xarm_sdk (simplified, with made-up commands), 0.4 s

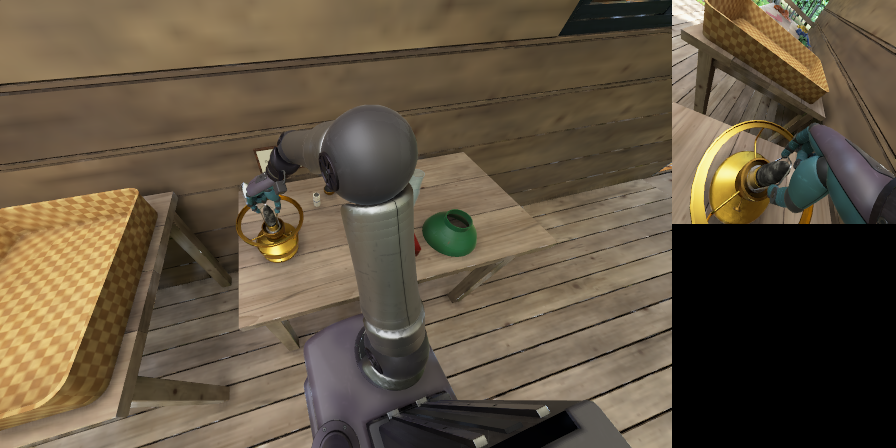R 516 202 211, 0 0 -100, 27 96 0, 28, tips 15 16 124, 15 74 125, 6 43 70, -10 40 62, -21 40 56. Base. Head -17 52. Camera 14 132 729, 59 -18 -79, -29 -96 0
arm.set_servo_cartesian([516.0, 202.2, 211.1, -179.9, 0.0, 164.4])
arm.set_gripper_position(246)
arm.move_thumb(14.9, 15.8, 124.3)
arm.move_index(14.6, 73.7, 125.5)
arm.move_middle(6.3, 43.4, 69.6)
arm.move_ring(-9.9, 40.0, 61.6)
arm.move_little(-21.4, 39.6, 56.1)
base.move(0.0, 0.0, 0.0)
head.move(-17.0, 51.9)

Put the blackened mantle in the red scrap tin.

arm.set_servo_cartesian([516.5, 202.5, 217.8, -179.9, 0.1, 164.4])
arm.set_gripper_position(114)
arm.move_thumb(15.1, 22.1, 123.6)
arm.move_index(15.2, 67.1, 124.6)
arm.move_middle(6.3, 44.4, 66.6)
arm.move_ring(-9.9, 41.3, 59.4)
arm.move_little(-21.4, 40.7, 53.3)
head.move(-16.9, 51.8)
